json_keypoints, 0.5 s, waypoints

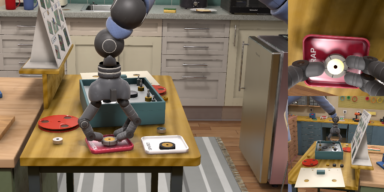R 666 266 20, 0 0 -100, -88 -48 0, 33, tips 0 -30 159, 15 25 160, -15 25 160. Base. Camera 355 1443 512, 18 -94 -29, -98 -19 2
{"arm": {"points": [666.9, 266.7, 140.1, 689.5, 278.9, 20.0, 643.2, 253.8, 20.3], "thumb": [0.0, -30.2, 159.0], "index": [15.2, 24.8, 160.4], "middle": [-15.2, 25.1, 160.0]}, "base": [0.0, 0.0, 0.000]}

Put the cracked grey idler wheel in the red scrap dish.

{"arm": {"points": [666.3, 266.6, 135.2, 683.0, 275.6, 15.2, 649.1, 257.4, 15.3], "thumb": [0.0, -24.2, 156.5], "index": [15.2, 19.8, 158.4], "middle": [-15.2, 21.1, 158.5]}, "base": [0.0, 0.1, -0.001]}
